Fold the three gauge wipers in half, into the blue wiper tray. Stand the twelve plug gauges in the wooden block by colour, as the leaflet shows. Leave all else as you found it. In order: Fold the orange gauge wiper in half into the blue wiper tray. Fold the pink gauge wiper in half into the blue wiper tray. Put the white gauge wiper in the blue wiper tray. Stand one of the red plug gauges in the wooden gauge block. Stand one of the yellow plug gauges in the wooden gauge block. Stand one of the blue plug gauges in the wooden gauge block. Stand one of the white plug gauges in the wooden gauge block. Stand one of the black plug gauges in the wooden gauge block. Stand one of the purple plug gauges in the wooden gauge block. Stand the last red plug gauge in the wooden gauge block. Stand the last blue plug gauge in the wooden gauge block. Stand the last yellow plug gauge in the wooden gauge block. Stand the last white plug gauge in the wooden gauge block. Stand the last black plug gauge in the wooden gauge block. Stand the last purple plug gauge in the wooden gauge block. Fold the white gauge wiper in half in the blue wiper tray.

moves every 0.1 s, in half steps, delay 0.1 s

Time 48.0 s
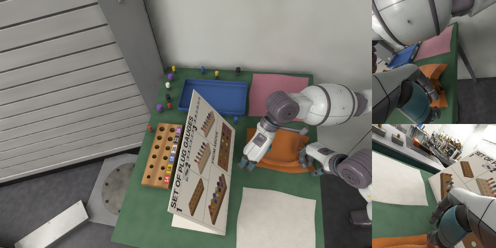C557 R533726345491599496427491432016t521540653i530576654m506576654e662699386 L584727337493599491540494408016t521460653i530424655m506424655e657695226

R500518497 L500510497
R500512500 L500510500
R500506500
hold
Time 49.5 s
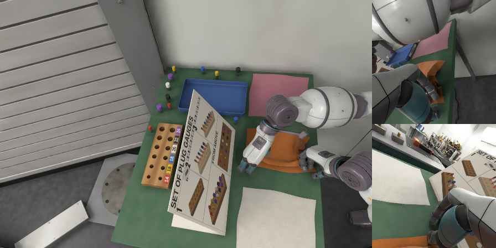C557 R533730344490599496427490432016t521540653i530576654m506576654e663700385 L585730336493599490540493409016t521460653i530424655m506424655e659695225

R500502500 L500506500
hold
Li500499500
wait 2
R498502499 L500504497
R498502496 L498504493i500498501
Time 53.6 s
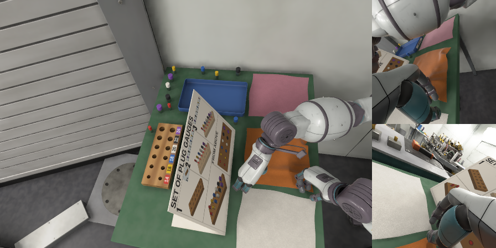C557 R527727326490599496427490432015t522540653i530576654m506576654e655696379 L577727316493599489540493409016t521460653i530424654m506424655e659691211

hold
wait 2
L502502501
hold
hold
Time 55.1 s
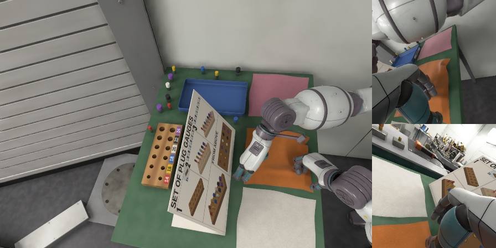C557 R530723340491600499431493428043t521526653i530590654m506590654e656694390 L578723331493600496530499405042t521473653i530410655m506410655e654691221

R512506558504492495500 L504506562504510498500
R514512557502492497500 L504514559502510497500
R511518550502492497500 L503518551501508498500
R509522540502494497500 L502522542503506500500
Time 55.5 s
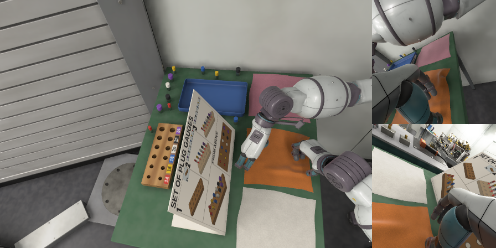C557 R532725352493600501435496424044t521526653i530590654m506591654e658693397 L579725343495600499523500403043t521474653i530410655m506410655e651691230

R506520528502496497500 L502520530502504501500
R505516517501496498500 L502516520
R502508507 L501508508500502500500
hold
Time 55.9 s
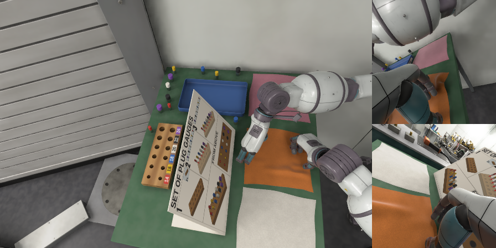C557 R534728357495600502437498422044t521526653i530590654m506591654e658692399 L579728349494600500521501402043t521474653i530410655m506410655e650691234

hold
L500500500
hold
hold
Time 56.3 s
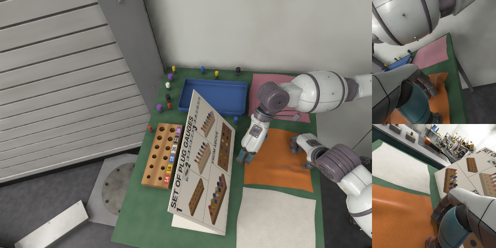C557 R534729357495600502437498422044t521526653i530590654m506591654e659692399 L579729349495600500520501402043t521474653i530410655m506410655e650691234

hold
R500504500 L500504500
R500506500 L500508500
R500506500 L500508500
R500504500 L500506500
R500506500 L500506500
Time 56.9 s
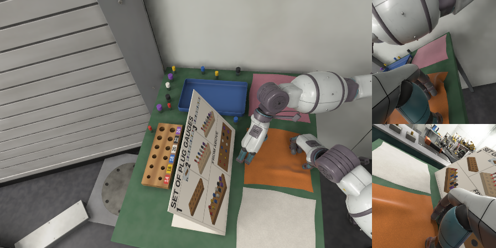C557 R534730357495600502437498422044t521526653i530590654m506591654e659692399 L579730349495600500520501402043t521474653i530410655m506410655e651692234

L500508500
R500504500 L500510500
hold
R499504502 L500508500
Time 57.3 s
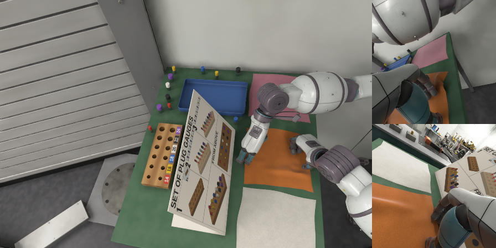C557 R534730357495600502437498422044t521526653i530590654m506591654e659692399 L579730350495600500520501402043t521474653i529410655m506410655e651692235

R499506502 Lt501501500
Li501499500
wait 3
Rt500503500i500497500m500497500 L500506500500500500500t501497500i500503500m500504500
R499504502t500505500i500494500m500493500 Lt501495500i500507500m500506500
Ri500490500m500494500 Li500506500
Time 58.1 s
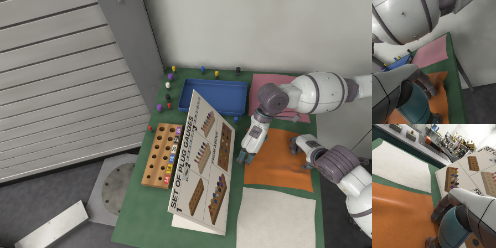C557 R534730357495600502437498422043t521526653i530590655m506589654e659692399 L579730350495600500521501402042t521474653i530410655m506412655e651692235

Ri500495500m500495500 Lm500506500
R498502499t500505500i500495500m500495500 L500504497t500495500i500501500
Rt500505500i500496500
R498504499t500505500 L498506499t500495500
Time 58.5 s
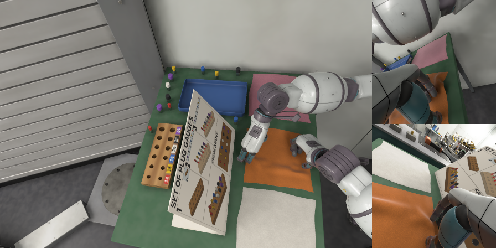C557 R534730357495600502437498422032t521530654i530583655m506581654e659692399 L579730350495600500521501402033t521469653i529412655m506419655e651692234

Rt500506500 Lt500499500i500502500m500501500
Rt501512498i500491498m500496499 Lt501487497i500511498m500505498
R499504502t502523493i500484495m500492497 Lt502474492i500519495m500509496
Rt502523493i500485495m500492497 Lt503470490i500523493m500511496
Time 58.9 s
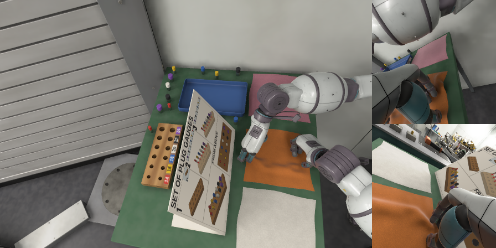C557 R534730357495600502437498422020t521537653i530577654m506578654e659692399 L579730350495600500521501402023t522462652i529415655m506422654e651692234

Rt501509497i500494498m500496499 Lt502482494i500515496
Rt500497501i500501501m500500501 Lt500496499i500505499m500504500
Rt499494502i500503502 Lt500501501i500502500m500500501
Rt499493503i500503502 Lt499504502i500500501m500500502
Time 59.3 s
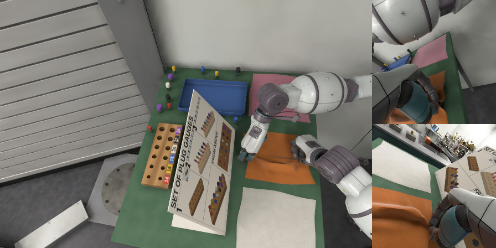C557 R534730357495600502437498422003t523548650i530570652m506573653e659692399 L579731349495600500521501402000t523447648i530427652m506430652e651692234

Rm500500501 Lt499505502i500499501
Rt500496501i500501501 Lt499506502i500498501
Rt500498501 Lt500506502i500497501
Lt500505502m500499501
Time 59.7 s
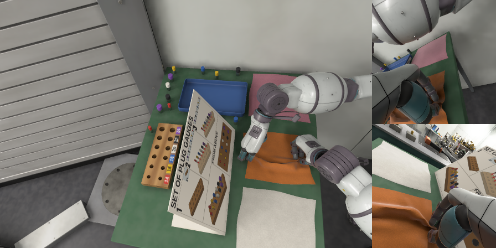C557 R534730357494600502437498422011t522541652i530572654m506573654e659692399 L579731349495600500520501402003t522453650i530427653m506430653e651692234

Lt500504502i500497502
L500502500t500503501
Rt500499500 Li500497501
Li500497501m500501500
Lt500501501
hold
L500502500
hold
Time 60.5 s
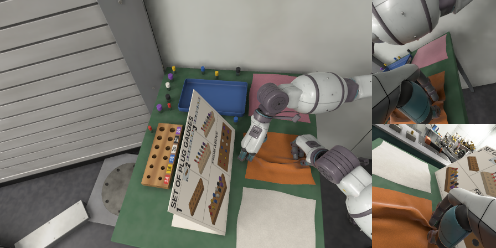C557 R534730357495600502437498422011t521541653i530572654m506573654e659692399 L579731349495600500520501402009t522457653i530425654m506430654e651692234

Li500499500
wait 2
Rt500502500i500499500m500499500 Lt500498500i500501500m500501500
Rt501507499i500495499m500497500 Lt500492498i500505499m500503499
Rt501514496i500491497m500495498 L500502500t501486495i500509497m500505498
R500500500t502516495i500490497m500494498 Lt502483494i500511497m500506498
Rt501513495m500495498
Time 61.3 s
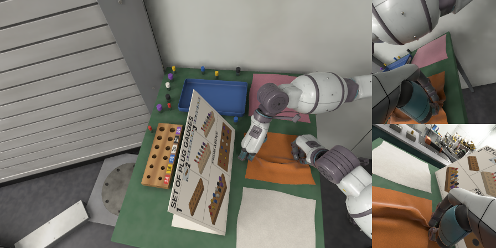C557 R534731357495600502437498422001t522547651i530568653m506570653e659692399 L579731349495600500520501402000t522449651i530430653m506433653e651692234

R500500500t501511496
Ri499492497m500497500 L500502500m500503499
Rt502510497 L500504500i500507498m500504499
Ri499491497 Lt501489496
Rt502511497m500497499 L500504500
Ri500490497 Lt501488496i499508497
